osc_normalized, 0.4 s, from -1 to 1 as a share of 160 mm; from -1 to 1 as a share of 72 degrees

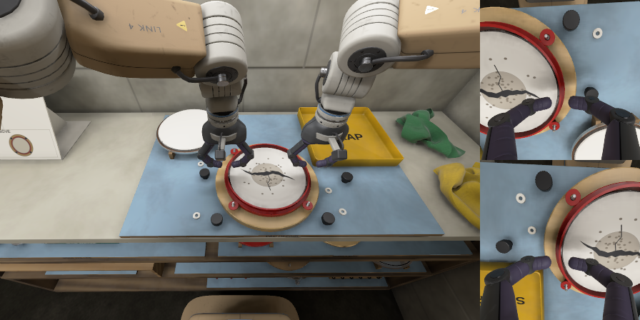R 433 -176 87, 0 0 -100, 0 100 0, 23, tips 0 -20 130, 0 19 131. L 433 32 86, 0 0 -100, 0 100 0, 22, tips 0 20 130, 0 -19 131. Base. Head 0 49. Camera 109 -1 485, 66 0 -75, 0 -100 0

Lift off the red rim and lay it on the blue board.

[-0.003, 0.001, -0.121, 0.000, 0.000, 0.000, 0.75, 0.000, 0.019, -0.007, 0.000, -0.014, -0.007, 0.002, 0.000, -0.119, 0.000, 0.000, 0.000, 0.72, 0.000, -0.012, 0.000, 0.000, 0.011, 0.000, 0.000, 0.000, 0.000, 0.000, 0.000]
